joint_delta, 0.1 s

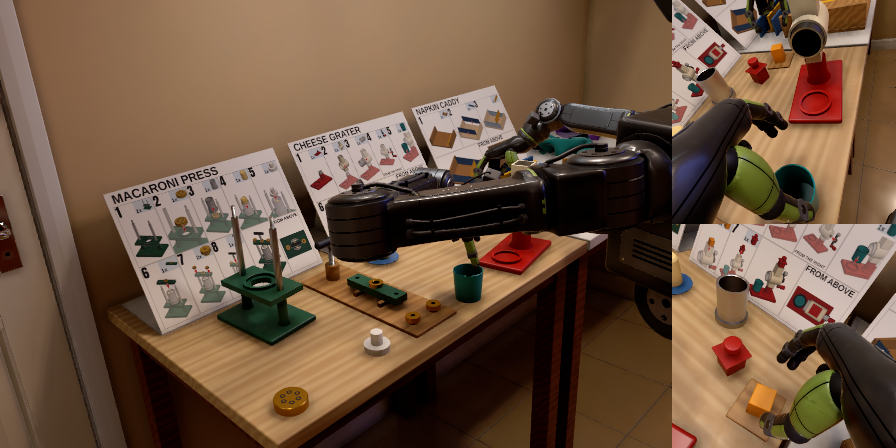R joints 76 22 -66 42 98 -60 -17, 674 -124 107, -15 32 -94, 84 54 5, 57, tips 15 11 124, 23 82 125, 7 82 125, -10 40 66, -21 39 59. L joints 82 69 -94 124 81 -37 27, 405 150 103, -13 -31 -94, -82 56 -8, 84, tips 15 3 124, 24 -97 125, 6 -96 125, -10 -40 66, -21 -39 60. Torso joints 360. Base. Camera -495 843 611, 85 -38 -36, -43 -90 -8

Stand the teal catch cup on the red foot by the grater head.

R505497444551417536572500t500499500i500500500m500500500r500500499l500500500 L514493494502496446437499t500499501i500500500m500500500r499500500l500500500
